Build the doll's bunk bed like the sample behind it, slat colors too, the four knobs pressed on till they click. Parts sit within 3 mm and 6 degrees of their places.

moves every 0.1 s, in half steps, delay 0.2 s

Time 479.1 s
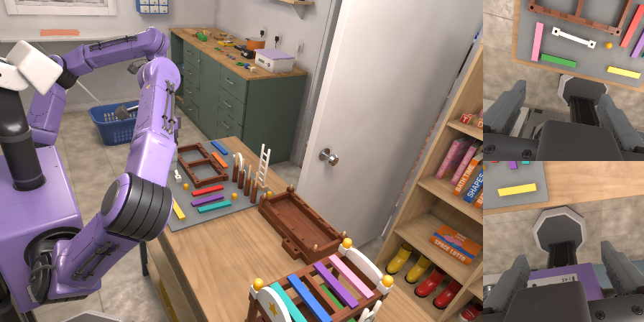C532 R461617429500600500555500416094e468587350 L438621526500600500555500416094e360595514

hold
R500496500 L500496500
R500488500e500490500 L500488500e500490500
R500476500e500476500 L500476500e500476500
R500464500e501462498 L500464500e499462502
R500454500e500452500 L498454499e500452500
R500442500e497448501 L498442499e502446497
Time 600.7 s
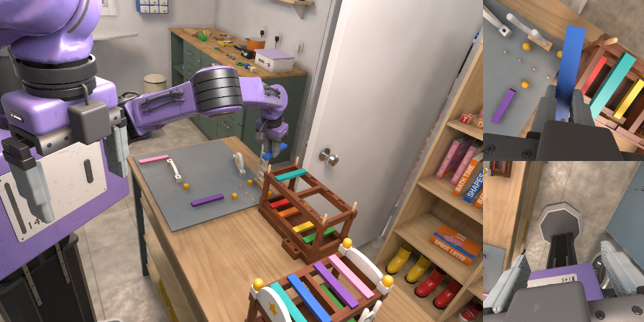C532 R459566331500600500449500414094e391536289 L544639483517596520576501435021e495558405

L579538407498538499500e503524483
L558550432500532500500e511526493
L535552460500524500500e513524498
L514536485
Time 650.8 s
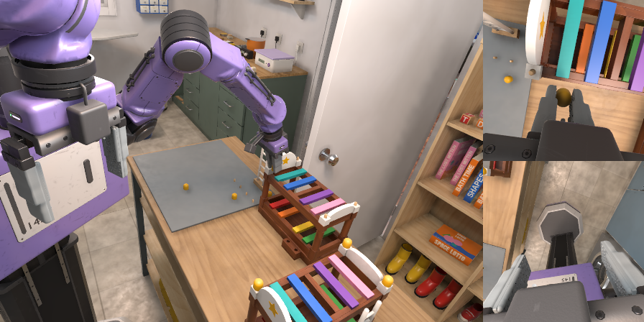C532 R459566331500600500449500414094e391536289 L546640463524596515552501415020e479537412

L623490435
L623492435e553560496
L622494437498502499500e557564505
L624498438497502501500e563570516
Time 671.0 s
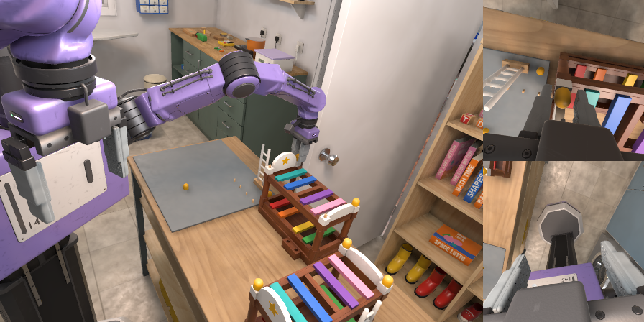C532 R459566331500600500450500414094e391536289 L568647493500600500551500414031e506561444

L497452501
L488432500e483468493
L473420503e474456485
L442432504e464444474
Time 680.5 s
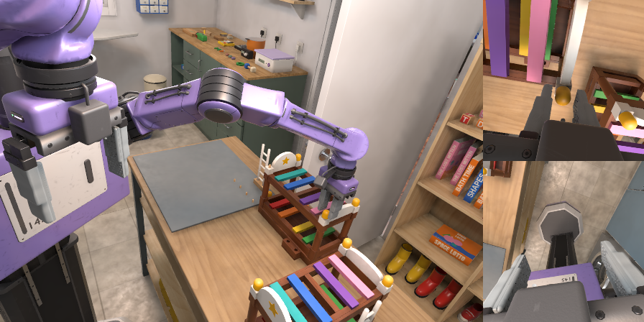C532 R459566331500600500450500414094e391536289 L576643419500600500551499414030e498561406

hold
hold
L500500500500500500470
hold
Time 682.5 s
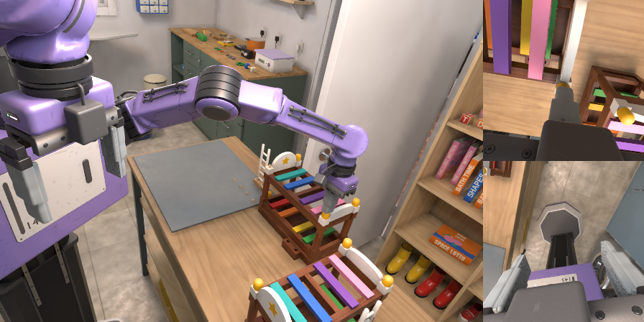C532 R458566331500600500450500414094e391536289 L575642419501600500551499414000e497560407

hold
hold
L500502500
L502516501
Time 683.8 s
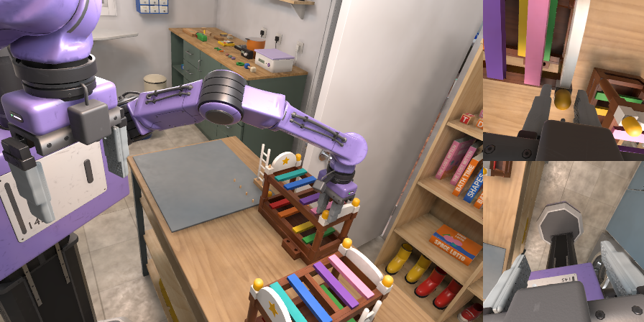C532 R459566331500600500450500414094e391536289 L576647419500600500551500414032e498562407

hold
hold
hold
hold
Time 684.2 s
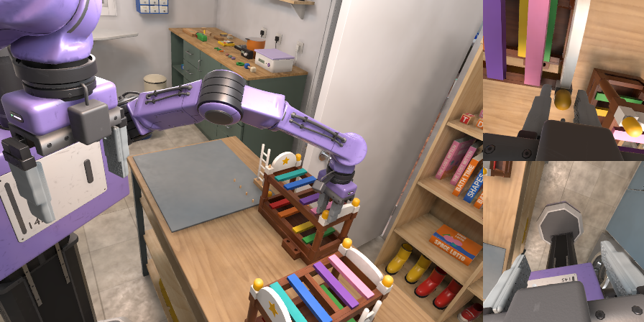C532 R459566331500600500450500414094e391536289 L576647419501600501551500414032e498561406

hold
hold
L500496500
L500492500
L500490500
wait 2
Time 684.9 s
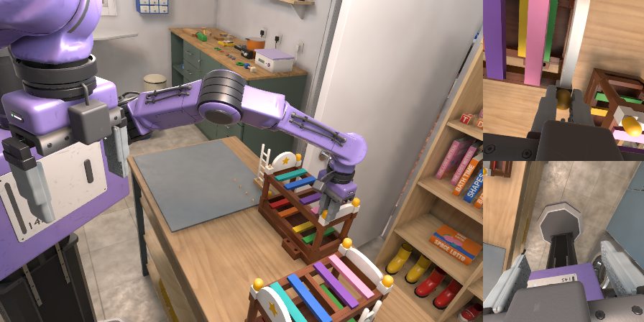C532 R459566331500600500450500414094e391536289 L576647419501600501551500414020e498561406

hold
hold
L500502500
L500506500
hold
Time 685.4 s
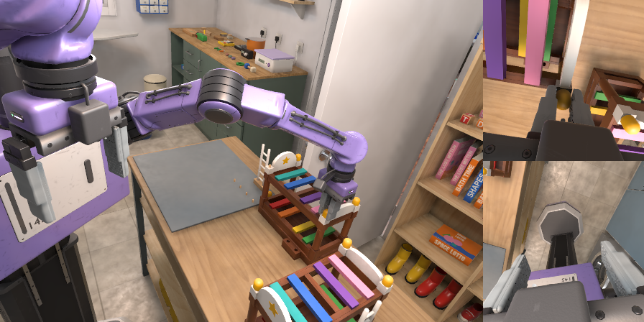C532 R459566331500600500450500414094e391536289 L576646419501600501551500414020e498561406

L498502499500500500511
hold
hold
hold
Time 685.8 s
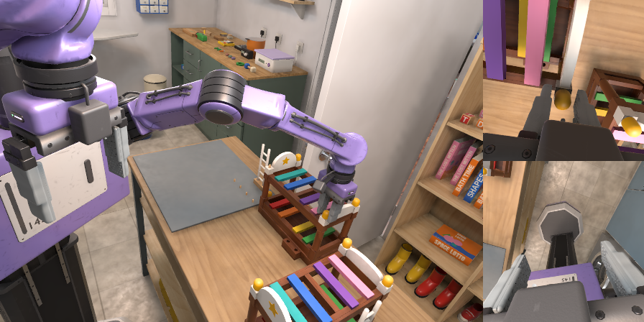C532 R459566331500600500450500414094e391536289 L576647419500600501551500414031e498561406

hold
L502494501
L500484500
L499468502e494490499
L497456505e491484499
L488452528e487474506
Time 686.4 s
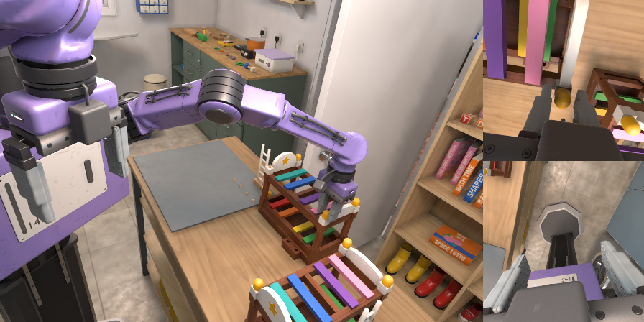C532 R459566331500600500450500414094e391536289 L576646419501600500551500414031e498561406

L480454555e486464515
L465466588e486460524
L459472610499500502539e486458531
L454480623e490462538
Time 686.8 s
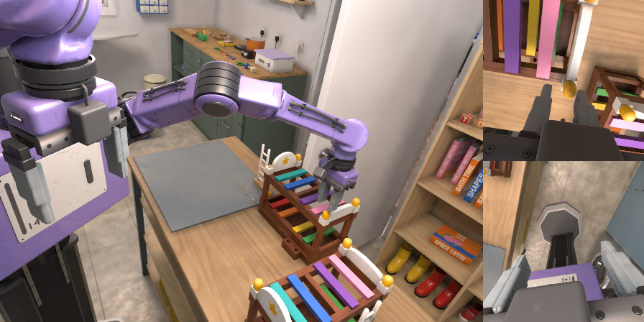C532 R459566330500600500450500414094e391536289 L574638423501600501551500414031e496557407

L453482625e493466540
L452486622500500500500e494470543
L452486622e496474546
L451488624e499478550
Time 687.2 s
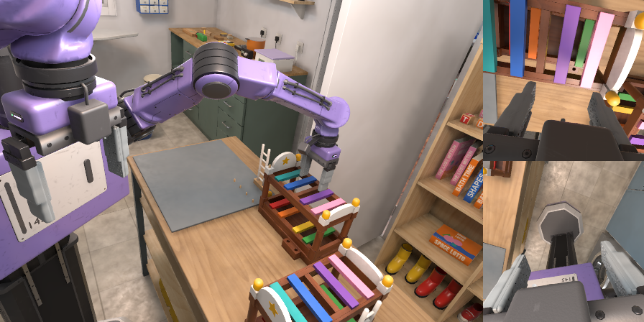C532 R459566331500600500449500414094e391536289 L567634444500600500551500414070e494550414

L453490625e501482554
L453492625e504486558
L453496625502502501500e504490560
L453500625e507496564
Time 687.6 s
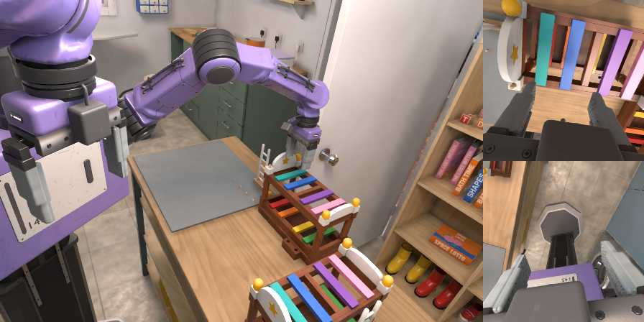C532 R459566331500600500449500414094e391536289 L558632466501600500551499414070e493545422

L453504625e506500569
L454512623e509506572
L453522621500500500500e510512575
L458542612e515522574
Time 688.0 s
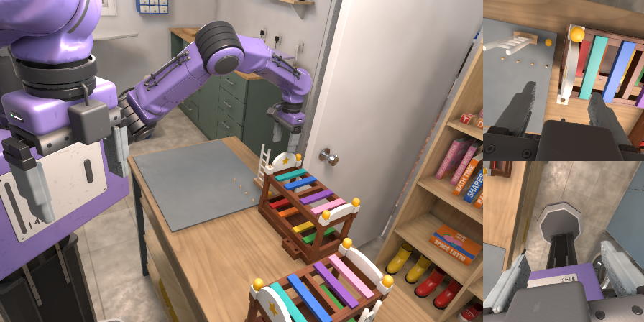C532 R459566331500600500450500414094e391536289 L550631488500600500550500413070e494544434

L463558599e517532570
L474564568
L485558538
L496536511
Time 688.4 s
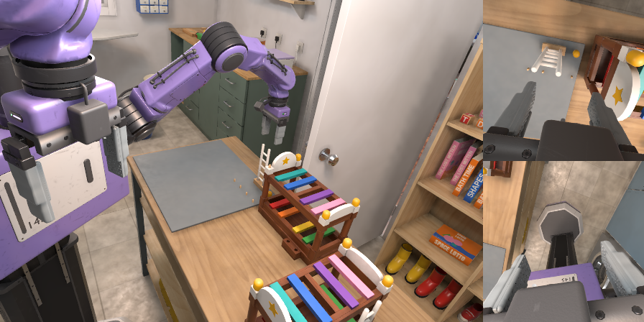C532 R459566331500600500449500414094e391536289 L542638508500600499550499413070e497547448

hold
hold
hold
hold
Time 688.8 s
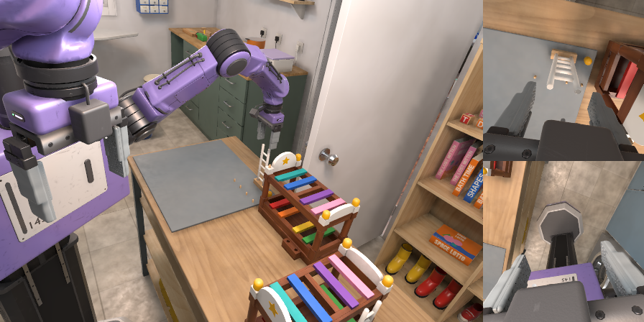C532 R459566331500600500450500414094e391536289 L541646513500600499550500413070e499551452

L500518500
L500536500
L500548500
L500546500
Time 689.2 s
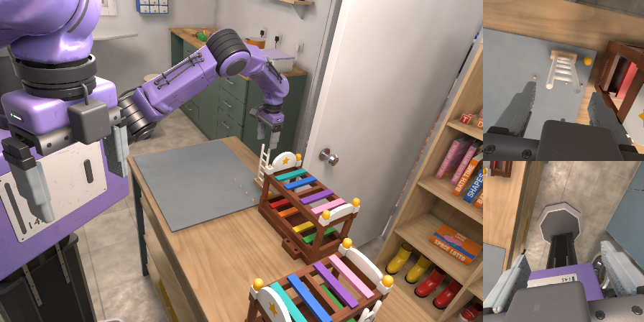C532 R459566331500600500450500414094e391536289 L541646513500600500550500413070e499551452

L500532500
hold
hold
L500498500501500498470
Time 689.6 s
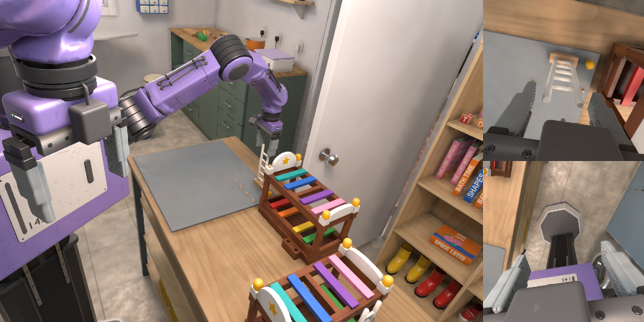C532 R459566331500600500450500414094e391536289 L541654513500600500550500413070e501555454

hold
L500500500
hold
hold
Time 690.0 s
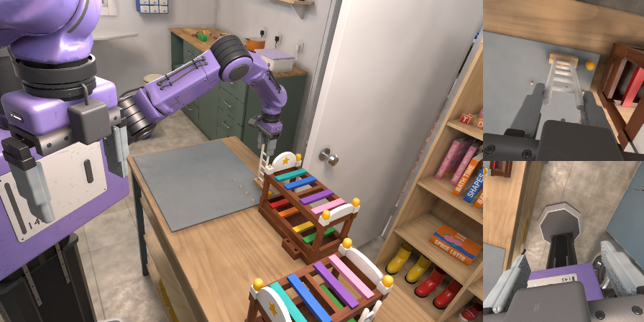C532 R459566331500600500450500414094e391536289 L541654513501600500550500413049e501555454

hold
L500492500
L500482500
L500464500
L496452495
L479450476e483466465
L458458453
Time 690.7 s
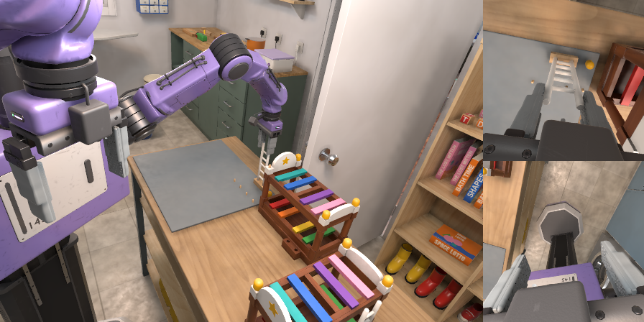C532 R459566331500600500450500414094e391536289 L541652513501600500550500413049e500553454

L439470425
L426478408
L421486397
L422490392e447454412
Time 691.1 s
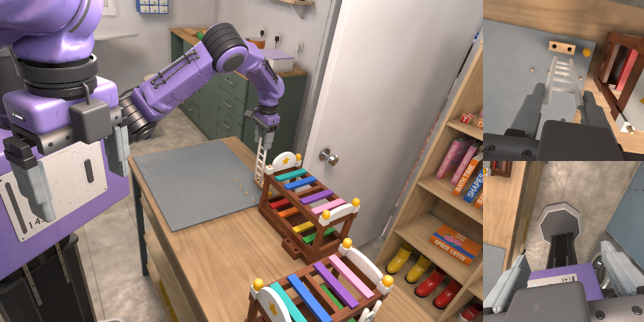C532 R459566331500600500450500414094e391536289 L535644507501600500550500413049e496546446

L428492389e445464408
L436494384e441470406
L451494377e436478407
L468496373e437486410
